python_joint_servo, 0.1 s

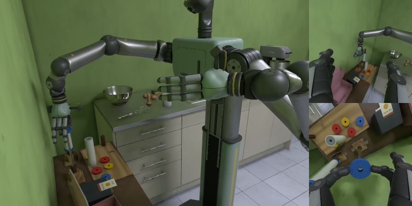R joints 104 14 -127 51 -70 33 68, 691 -212 273, -1 3 -100, 48 88 2, 44, tips 0 -32 129, 23 78 145, 0 29 130, -23 78 145. L joints -5 54 50 128 -65 38 167, 432 285 570, 46 -88 -7, -89 -46 0, 126, tips 0 76 145, 23 -74 147, 0 -74 147, -23 -74 147. Torso joints 873. Base. Camera 788 753 728, -48 -80 -35, -85 53 -4
right.servo_j([1.820, 0.240, -2.223, 0.895, -1.226, 0.577, 1.180])
right.gripper.move(0.044)
right.move_thumb(0.000, -0.032, 0.129)
right.move_index(0.023, 0.078, 0.145)
right.move_middle(0.000, 0.029, 0.130)
right.move_ring(-0.023, 0.078, 0.145)
left.servo_j([-0.093, 0.941, 0.871, 2.227, -1.126, 0.672, 2.923])
left.gripper.move(0.126)
left.move_thumb(0.000, 0.076, 0.145)
left.move_index(0.023, -0.074, 0.147)
left.move_middle(0.000, -0.074, 0.147)
left.move_ring(-0.023, -0.074, 0.147)
torso.move(0.873)
base.move(0.000, 0.000, 0.000)

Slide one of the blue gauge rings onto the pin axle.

right.servo_j([1.810, 0.241, -2.221, 0.893, -1.219, 0.569, 1.182])
right.gripper.move(0.029)
right.move_thumb(0.000, -0.028, 0.128)
right.move_middle(0.000, 0.023, 0.129)
right.move_ring(-0.023, 0.077, 0.145)
